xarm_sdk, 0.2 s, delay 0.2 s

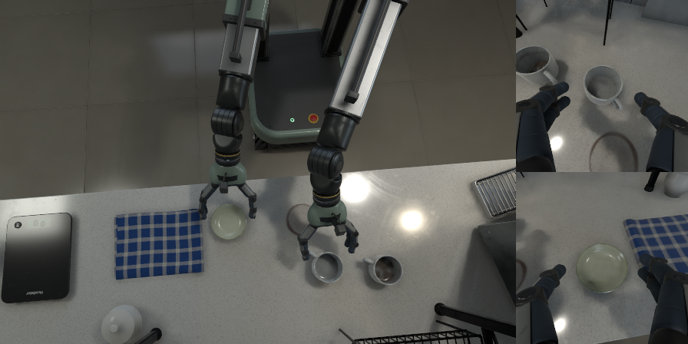R 691 -327 55, 74 -10 -67, -11 -99 2, 106, tips 0 -62 146, 12 61 147, -12 61 147. L 805 -88 79, 73 6 -68, 13 -99 5, 94, tips 0 56 145, 12 -55 146, -12 -55 146. Camera 807 -260 949, -24 2 -97, 8 100 0
right.set_servo_cartesian([690.6, -326.7, 54.9, 178.0, -48.0, -4.7])
right.set_gripper_position(716)
right.move_thumb(0.0, -62.0, 145.8)
right.move_index(11.5, 61.3, 146.8)
right.move_middle(-11.5, 61.3, 146.8)
left.set_servo_cartesian([804.5, -88.1, 78.6, 175.9, -46.8, 10.5])
left.set_gripper_position(635)
left.move_thumb(0.0, 56.4, 145.5)
left.move_index(11.5, -54.9, 146.3)
left.move_middle(-11.5, -54.9, 146.3)

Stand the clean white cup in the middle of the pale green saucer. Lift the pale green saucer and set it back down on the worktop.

right.set_servo_cartesian([716.9, -329.2, 23.7, 178.1, -48.4, -4.8])
right.set_gripper_position(720)
right.move_thumb(0.0, -62.6, 145.5)
right.move_index(11.5, 61.4, 146.8)
right.move_middle(-11.5, 61.4, 146.8)
left.set_servo_cartesian([830.7, -84.3, 47.6, 175.1, -47.1, 11.2])
left.set_gripper_position(608)
left.move_thumb(0.0, 54.4, 145.0)
left.move_index(11.5, -53.3, 146.1)
left.move_middle(-11.5, -53.3, 146.1)
